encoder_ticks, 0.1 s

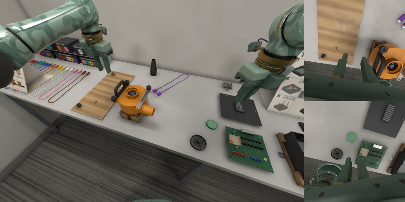R joints 127 63 -105 116 142 -115 81, 441 -302 1019, 0 -2 -100, 17 -99 2, 14. L joints 106 25 -84 59 133 -124 55, 634 216 1007, 0 0 -100, -37 -93 0, 33. Torso joints 260. Base. Head 0 48. Camera 178 0 1293, 67 0 -74, 0 -100 0
3497,2765,857,3372,3659,740,2966,14,3259,2338,1088,2719,3563,643,2671,33,260,0,0,2048,2047,2593

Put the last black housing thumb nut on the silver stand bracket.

3497,2765,857,3372,3659,740,2967,14,3212,2398,1102,2747,3508,680,2614,33,260,0,0,2048,2047,2593
